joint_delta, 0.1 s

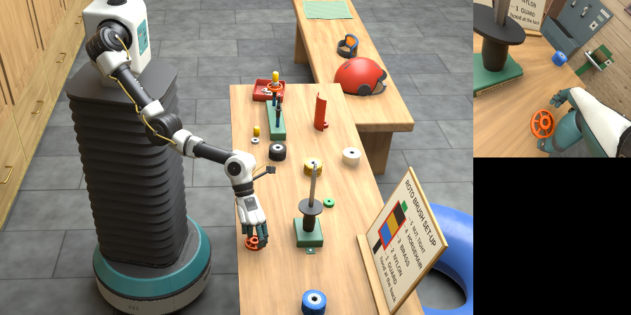R joints 40 21 47 -11 -62 48, 584 -515 925, 0 0 -100, 57 -82 0, 73, tips 15 3 125, 23 91 126, 6 91 125, -10 40 66, -21 39 59. Torso joints 455. Base. Camera 775 -1718 2152, -16 78 -61, 98 21 0

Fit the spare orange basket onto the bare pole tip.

R496501486499517505499t500502500i500500500m500498500r500500499l501500499 B500500500
